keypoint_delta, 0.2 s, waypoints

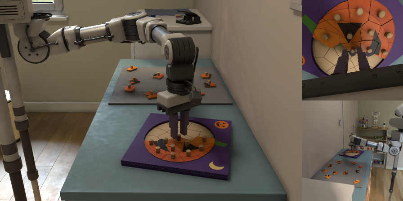R 70 407 758, 1 100 0, -83 1 -56, 22. Base. Camera 1229, 0 38 92, 100 1 0

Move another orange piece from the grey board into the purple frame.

R502477523500500501500500501 B500500500
